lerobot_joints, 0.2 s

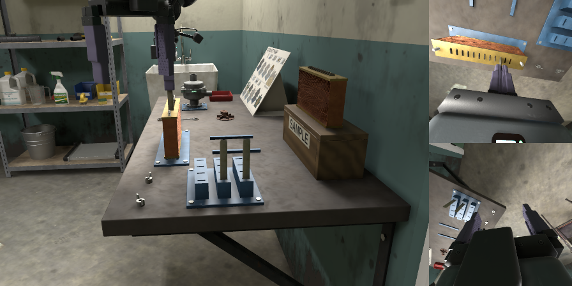R joints 16 -8 -32 86 7 -104 25, 463 2 315, 0 0 -100, 0 -100 0, 94. L joints 30 77 -111 126 -14 -46 -24, 88 326 210, -1 0 -100, 77 -64 0, 2. Torso joints 760. Base. Camera 903 -254 374, -69 64 -33, 68 73 -2
{"right_j1.pos": 15.9, "right_j2.pos": -7.9, "right_j3.pos": -31.7, "right_j4.pos": 85.9, "right_j5.pos": 7.5, "right_j6.pos": -103.6, "right_j7.pos": 25.2, "right_grip.pos": 100, "left_j1.pos": 29.7, "left_j2.pos": 76.8, "left_j3.pos": -110.6, "left_j4.pos": 125.5, "left_j5.pos": -14.4, "left_j6.pos": -46.1, "left_j7.pos": -24.4, "left_grip.pos": 3, "t1.pos": 760.0, "forward.pos": 0.0, "left.pos": 0.0, "turn_left.pos": 0.0}

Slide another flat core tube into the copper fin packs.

{"right_j1.pos": 15.9, "right_j2.pos": -7.9, "right_j3.pos": -31.6, "right_j4.pos": 85.9, "right_j5.pos": 7.5, "right_j6.pos": -103.6, "right_j7.pos": 25.2, "right_grip.pos": 100, "left_j1.pos": 27.6, "left_j2.pos": 72.4, "left_j3.pos": -110.7, "left_j4.pos": 119.3, "left_j5.pos": -11.2, "left_j6.pos": -44.3, "left_j7.pos": -25.5, "left_grip.pos": 4, "t1.pos": 760.0, "forward.pos": 0.0, "left.pos": -0.1, "turn_left.pos": 0.0}
